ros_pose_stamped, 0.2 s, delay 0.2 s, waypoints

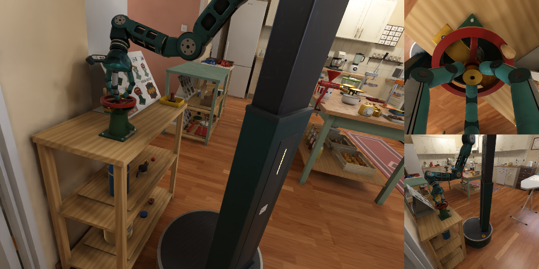R 383 296 169, 0 0 -100, 79 -61 0, 27, tips 0 -21 153, 19 11 153, -19 11 153. Base. Camera -400 632 438, 62 -66 -43, -67 -73 15
pose: {position: {x: 0.3830, y: 0.2964, z: 0.1687}, orientation: {x: 0.897, y: 0.443, z: 0.001, w: 0.000}}
gripper: {position: 0.0267}
thumb: {thumb_x: 0.0000, thumb_y: -0.0210, thumb_z: 0.1526}
index: {index_x: 0.0190, index_y: 0.0110, index_z: 0.1528}
middle: {middle_x: -0.0191, middle_y: 0.0110, middle_z: 0.1530}
base: {forward: 0.0000, left: 0.0000, turn_left: 0.000}

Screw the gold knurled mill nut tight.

pose: {position: {x: 0.3833, y: 0.2962, z: 0.1694}, orientation: {x: 0.934, y: 0.358, z: 0.000, w: 0.000}}
gripper: {position: 0.0076}
thumb: {thumb_x: 0.0000, thumb_y: -0.0070, thumb_z: 0.1466}
index: {index_x: 0.0013, index_y: 0.0005, index_z: 0.1429}
middle: {middle_x: -0.0006, middle_y: 0.0007, middle_z: 0.1431}
base: {forward: 0.0001, left: 0.0000, turn_left: 0.000}
